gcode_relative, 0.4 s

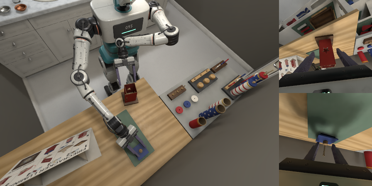R 799 -250 911, 76 28 -59, -35 94 0, 55. L 372 -121 985, 68 -16 -72, 24 97 0, 96. Base. Camera 750 -334 1762, -31 29 -91, 49 86 10

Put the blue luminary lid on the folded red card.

T1 G91 G1 X1.9 Y0.5 Z-5.0 A0.0 B0.1 C0.1 S55.2
